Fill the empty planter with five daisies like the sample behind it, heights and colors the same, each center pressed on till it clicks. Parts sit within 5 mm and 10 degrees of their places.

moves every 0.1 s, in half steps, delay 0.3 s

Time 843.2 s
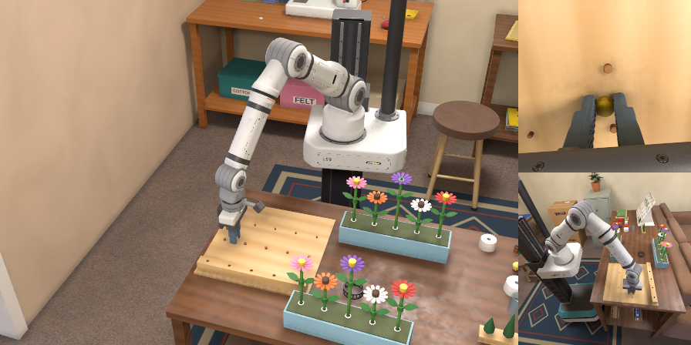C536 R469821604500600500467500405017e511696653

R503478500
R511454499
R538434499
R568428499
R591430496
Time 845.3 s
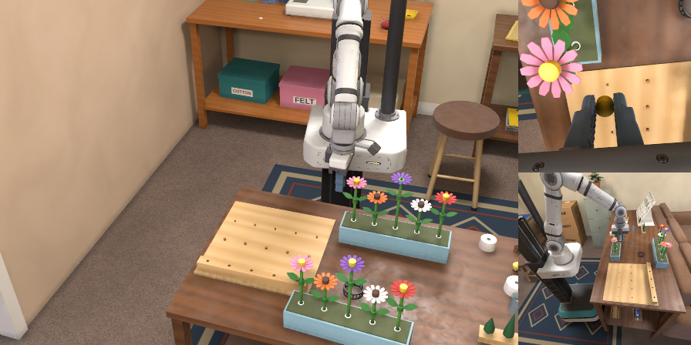C536 R551768600499600500467500406017e559662679

R602448495
R596454496
R586464496
R564482496
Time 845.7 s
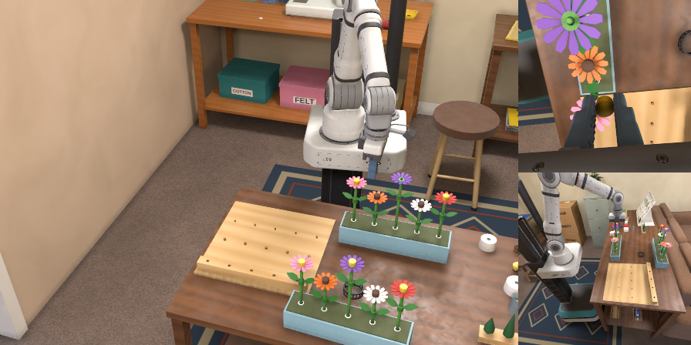C536 R573757599499600500467500406017e565661683

R541498499
R521508499
R508512499
hold
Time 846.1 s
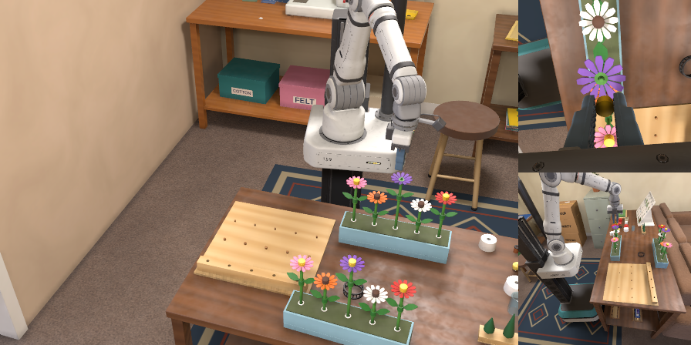C536 R588752598500600500467500406017e569661683

hold
hold
R500514503
R500528503
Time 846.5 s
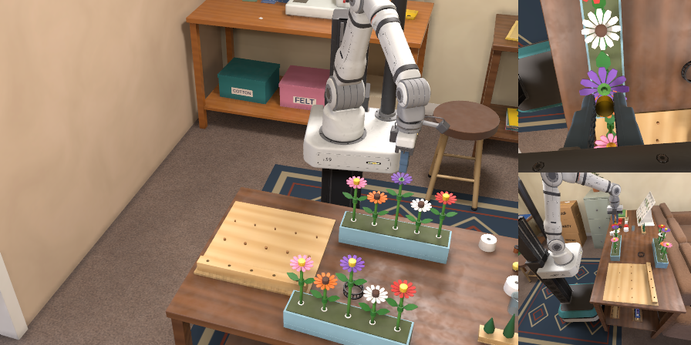C536 R588754598500600500467500406017e569662682

R499532502
R500526500
R500522500
R500518500
R500518500
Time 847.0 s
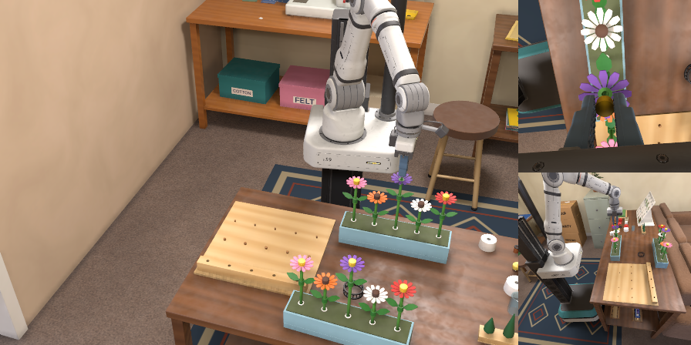C536 R588759598500600500467500406017e570662680

R499518502
R500516500
R500522500502500501500
hold
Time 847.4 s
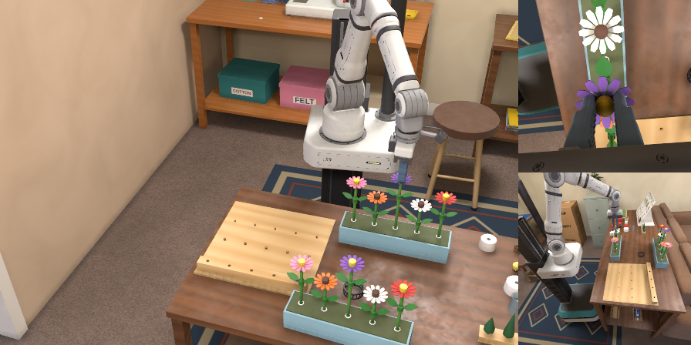C536 R588762598500600500467500406017e570663679

hold
hold
R499514502
R499508502
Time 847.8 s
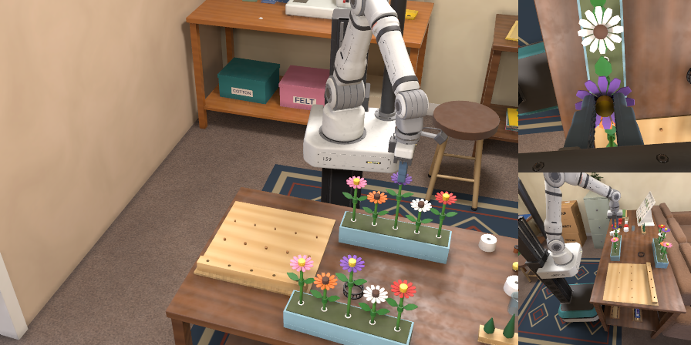C536 R588762598500600499467499406017e570663679

R500504500
R500502500500500500510
R500500500500500500508
hold
hold
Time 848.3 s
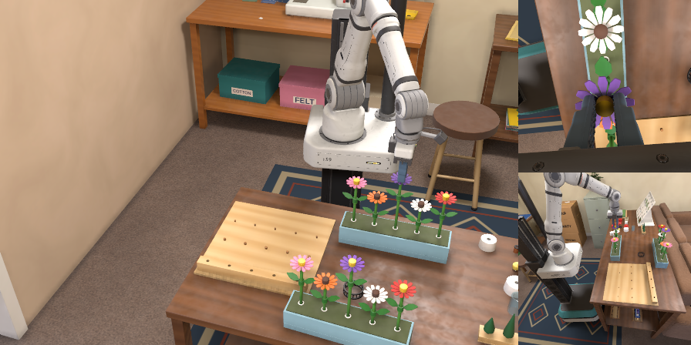C536 R588762598500600500467500406017e570663679

hold
hold
hold
hold
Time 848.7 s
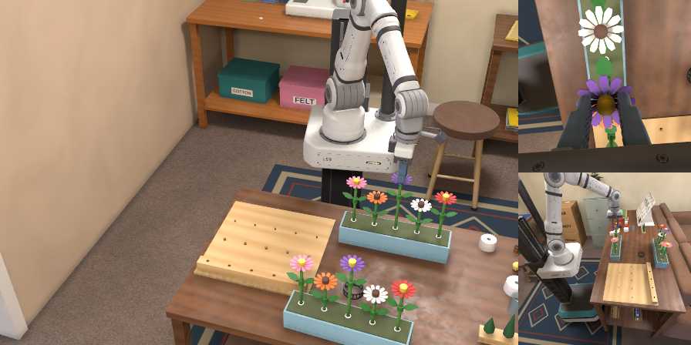C536 R588762598500600500467500406025e570663679

R500486500
R500466503500500500535
R497442513
R495430526
R488438549
R485458566
R483480575
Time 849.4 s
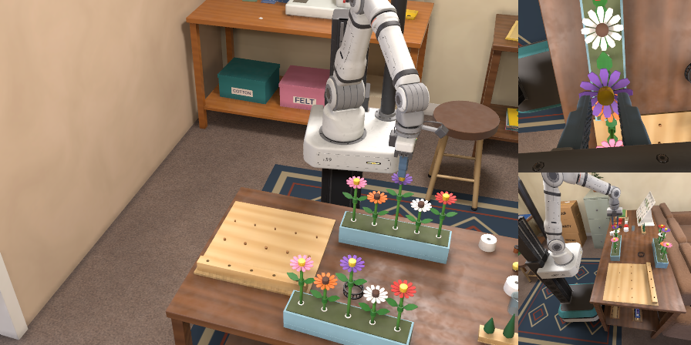C536 R588754600500600500467500406033e569661685

R485492569
R490498550
R493500532
R495502519
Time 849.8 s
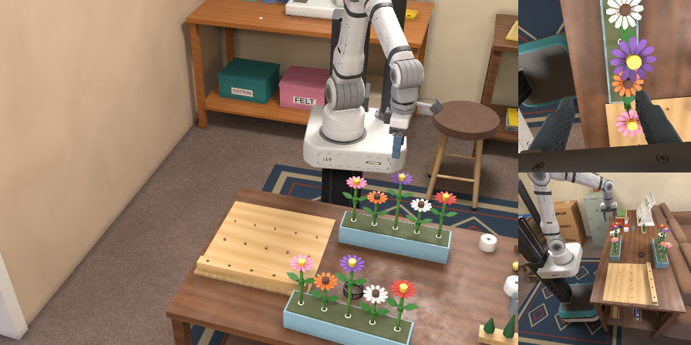C536 R584746615500600499467499406060e565657700

R496500512
R498500506
hold
hold
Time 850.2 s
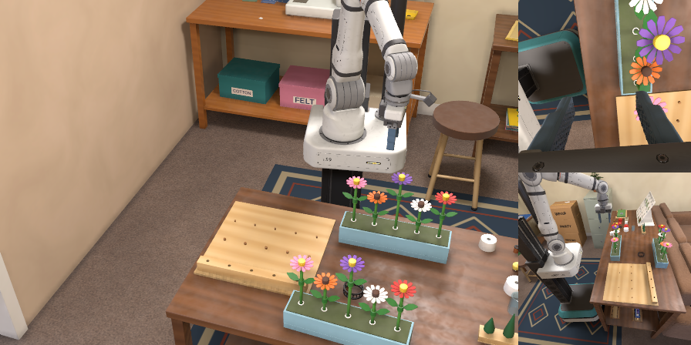C536 R583746620500600500467500406060e564656705

R500500500
hold
hold
hold
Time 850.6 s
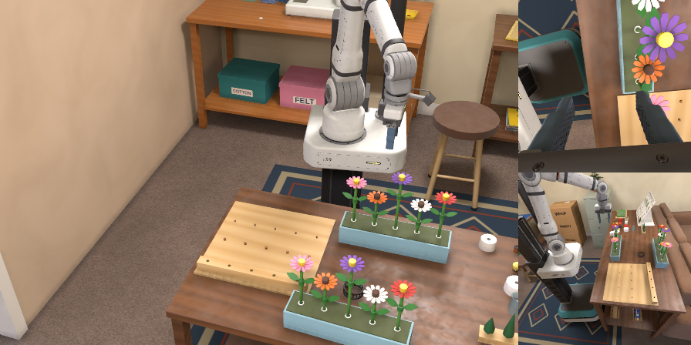C536 R583746620500600500467500406060e564656705

hold
hold
hold
hold
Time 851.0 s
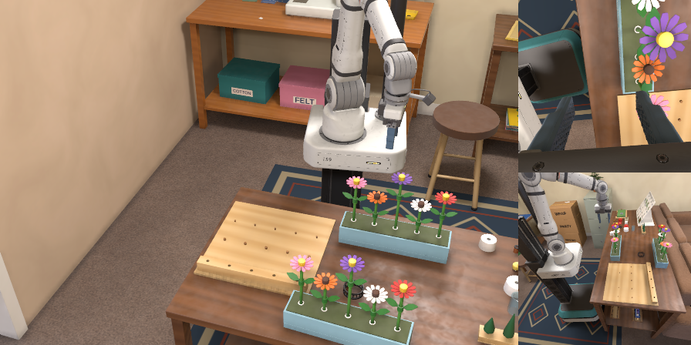C536 R583746620500600500467500406060e564656705

hold
hold
hold
hold
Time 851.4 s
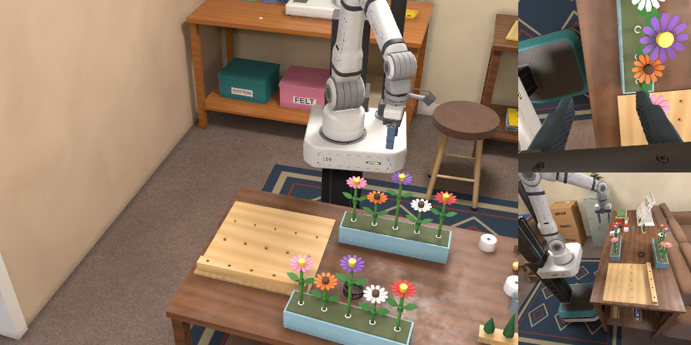C536 R583746620500600500467500406060e564656705

done
